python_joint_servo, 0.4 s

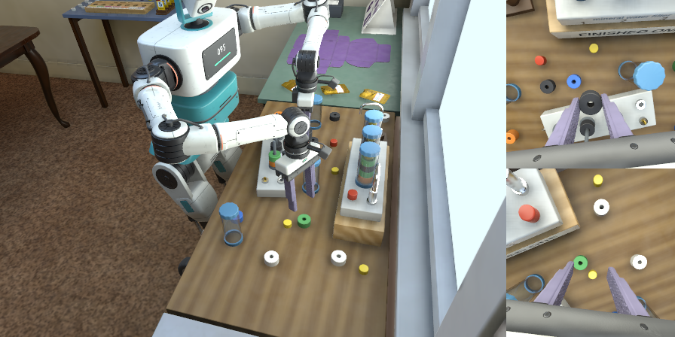R joints 93 46 -97 94 -93 82 -111, 520 -253 138, 9 -3 -100, -35 -94 0, 64. L joints 100 19 -101 99 -82 81 -85, 423 37 155, 0 0 -100, 27 -96 0, 41. Torso joints 348. Base. Camera 795 -985 946, -38 65 -66, 89 45 -7
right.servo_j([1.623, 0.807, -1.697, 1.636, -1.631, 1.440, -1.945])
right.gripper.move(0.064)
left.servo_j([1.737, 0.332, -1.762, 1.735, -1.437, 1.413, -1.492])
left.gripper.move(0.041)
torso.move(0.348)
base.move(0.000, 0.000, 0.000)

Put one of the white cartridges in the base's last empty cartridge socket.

right.servo_j([1.530, 0.667, -1.699, 1.207, -1.669, 1.331, -2.173])
left.servo_j([1.788, 0.221, -1.699, 1.781, -1.375, 1.452, -1.336])
left.gripper.move(0.001)
